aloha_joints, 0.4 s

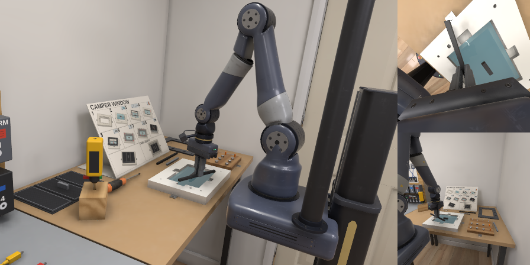R joints 8 28 124 4 28 -81, 336 -32 69, 1 3 -100, 94 -35 0, 8. Torso joints 532. Base. Camera -28 899 481, 37 -90 -25, -91 -40 11
[0.140, 0.486, 2.164, 0.067, 0.483, -1.410, 0.07, 0.532, 0.000, 0.000, 0.000]

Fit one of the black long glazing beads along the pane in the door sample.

[0.314, 0.510, 2.163, 0.076, 0.475, -1.874, 0.00, 0.532, 0.000, 0.000, 0.000]
